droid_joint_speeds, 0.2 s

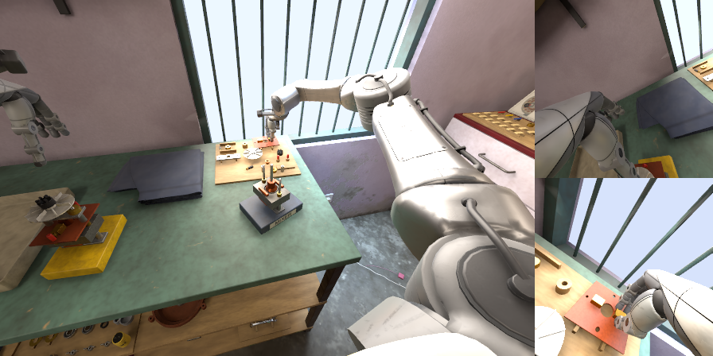R joints 86 58 -103 49 -82 40 -152, 835 -421 45, 2 0 -100, 96 -26 2, 9, tips 17 38 134, 26 64 136, 7 64 135, -11 44 63. L joints 77 57 -44 115 67 -99 66, 659 189 275, 0 0 -100, -100 0 0, 104, tips 9 10 133, 25 -112 135, 6 -113 135, -11 -113 131. Torso joints 629. Base. Head -27 41. Camera 132 -40 496, 67 -35 -65, -46 -89 0

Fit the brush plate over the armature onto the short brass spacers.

[0.13, 0.07, 0.02, 0.06, 0.00, 0.13, -0.01, 1.00, 0.000, 0.000, 0.000, 0.000, 0.000, 0.000, 0.000, 0.000, 0.000, 0.000, 0.002, -0.005, 0.00, 0.00, 0.00, 0.00, 0.00, 0.00, 0.00, 0.00, 0.000, 0.000, 0.000, 0.000, 0.000, 0.000, 0.000, 0.000, 0.000, 0.000, 0.000, 0.000, 0.000, 0.000, 0.000, 0.00, 0.00, 0.00]
